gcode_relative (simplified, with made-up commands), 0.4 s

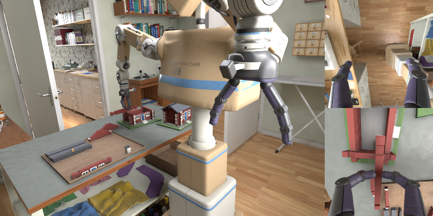R -34 -643 123, 0 1 -100, 12 99 1, 10, tips 0 -14 129, 0 13 130. L 408 391 398, 0 0 -100, 0 -100 0, 126, tips 0 75 146, 0 -74 147. Base. Camera 809 569 575, -67 -68 -30, -70 71 -5

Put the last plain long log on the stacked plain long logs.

T1 G91 G1 X-72.8 Y-30.0 Z1.2 A-0.5 B-0.1 C-1.1 S0.0
T1 M100 (index) 0.0 -1.2 -0.3
